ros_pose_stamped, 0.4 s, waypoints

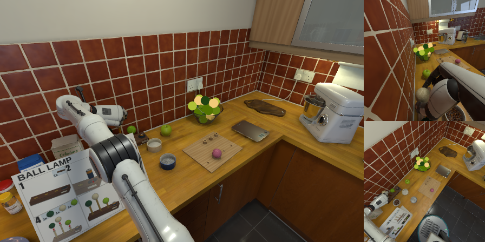R 868 -185 1127, 57 -32 -76, -49 -87 0, 27, tips 21 33 176, 21 98 177, 9 64 89, -14 61 80, -31 60 72. Base. Head -42 32. Camera 10 96 1631, 63 -57 -53, -67 -74 0
pose: {position: {x: 0.8679, y: -0.1847, z: 1.1271}, orientation: {x: 0.907, y: -0.238, z: 0.336, w: 0.090}}
gripper: {position: 0.0269}
thumb: {thumb_x: 0.0215, thumb_y: 0.0332, thumb_z: 0.1764}
index: {index_x: 0.0214, index_y: 0.0984, index_z: 0.1773}
middle: {middle_x: 0.0093, middle_y: 0.0645, middle_z: 0.0891}
ring: {ring_x: -0.0143, ring_y: 0.0613, ring_z: 0.0797}
little: {little_x: -0.0310, little_y: 0.0596, little_z: 0.0725}
base: {forward: 0.0000, left: 0.0000, turn_left: 0.000}
head: {pan: -0.732, tilt: 0.560}

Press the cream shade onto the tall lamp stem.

pose: {position: {x: 0.8677, y: -0.1853, z: 1.1081}, orientation: {x: 0.907, y: -0.238, z: 0.336, w: 0.090}}
gripper: {position: 0.0115}
thumb: {thumb_x: 0.0235, thumb_y: 0.0634, thumb_z: 0.1684}
index: {index_x: 0.0257, index_y: 0.0703, index_z: 0.1704}
middle: {middle_x: 0.0093, middle_y: 0.0637, middle_z: 0.0898}
ring: {ring_x: -0.0145, ring_y: 0.0617, ring_z: 0.0793}
little: {little_x: -0.0304, little_y: 0.0596, little_z: 0.0725}
